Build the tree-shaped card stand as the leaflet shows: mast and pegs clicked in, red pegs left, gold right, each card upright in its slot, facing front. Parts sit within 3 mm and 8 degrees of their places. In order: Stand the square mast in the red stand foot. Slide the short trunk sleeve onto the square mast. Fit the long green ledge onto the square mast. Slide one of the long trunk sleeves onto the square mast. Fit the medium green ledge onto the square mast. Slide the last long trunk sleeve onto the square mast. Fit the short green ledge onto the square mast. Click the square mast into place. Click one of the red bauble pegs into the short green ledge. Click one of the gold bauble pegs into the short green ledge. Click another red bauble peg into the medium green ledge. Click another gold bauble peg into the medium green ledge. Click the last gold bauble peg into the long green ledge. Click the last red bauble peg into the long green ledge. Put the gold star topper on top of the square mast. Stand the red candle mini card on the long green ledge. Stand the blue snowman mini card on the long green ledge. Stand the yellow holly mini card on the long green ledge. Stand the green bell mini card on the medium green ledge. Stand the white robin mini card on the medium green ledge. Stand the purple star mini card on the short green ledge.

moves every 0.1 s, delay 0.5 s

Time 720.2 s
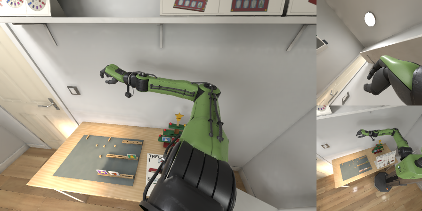C539 R429559376424552539447416510007t515532624i516562625m506544574r490541566e547563343 E440539

B498500532
R500500501 B499500522
B499500512
R501500501500501500500 B502500505
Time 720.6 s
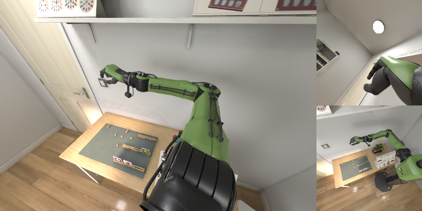C539 R429559377424552539447416510007t515532624i516562625m506544574r490541566e549563343 E440539

B509500506
B520500512
B532500519
R493503502 B542501526
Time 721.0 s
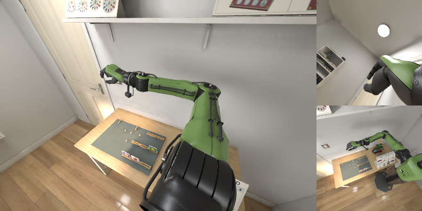C539 R429559377424552539447416510007t515532624i516562625m506544574r490541566e550563342 E440539

B550501533
R496501500 B557502536
B562502539
B566502541
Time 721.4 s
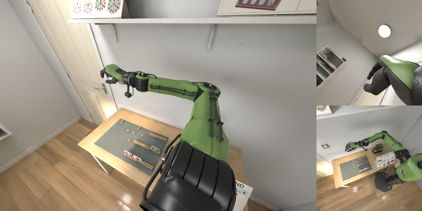C539 R429558377424551540448415510007t515532624i516562625m506544574r490541566e545563345 E440539

B567502541
B566502542
B563502540
B558502537
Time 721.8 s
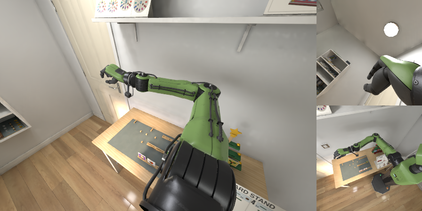C539 R429559377424552540448415511007t515532624i516562625m506544574r490541566e545563344 E440539

B551502532
B543501527
B533501519
B522501514
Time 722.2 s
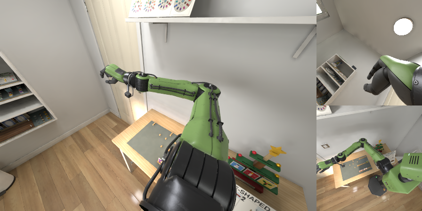C539 R429559377425552540447416511007t515532624i516562625m506544574r490541566e546563344 E440539

R504498499 B511500507
hold
hold
hold
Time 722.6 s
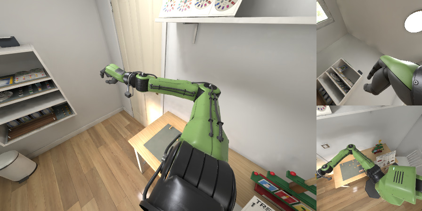C539 R430559377425552540447416511007t515532624i516562625m506544574r490541566e549563343 E440539

R499500500
hold
hold
hold
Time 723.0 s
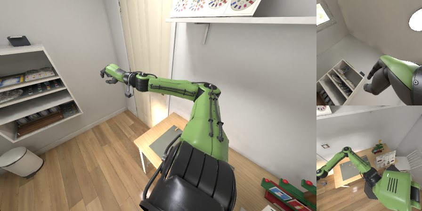C539 R429559377425552540447416511007t515532624i516562625m506544574r490541566e551563342 E440539

hold
hold
hold
R499501500
